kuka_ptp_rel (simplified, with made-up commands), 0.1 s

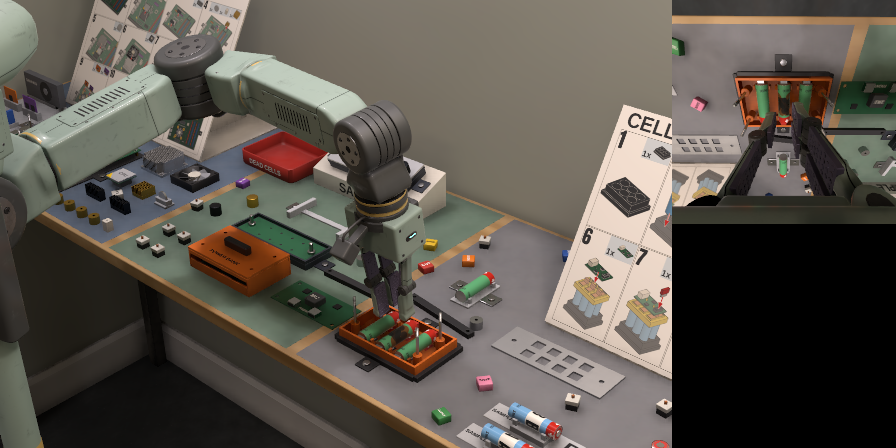R joints 16 100 85 102 87 94 81, 447 -473 68, 13 -4 -99, 33 94 0, 19. Torso joints 564. Base. Camera -648 -953 856, 78 40 -49, 43 -90 -5

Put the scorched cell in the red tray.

PTP_REL {A1 -0.02, A2 -0.53, A3 0.74, A4 0.26, A5 0.66, A6 -0.62, A7 -0.18}
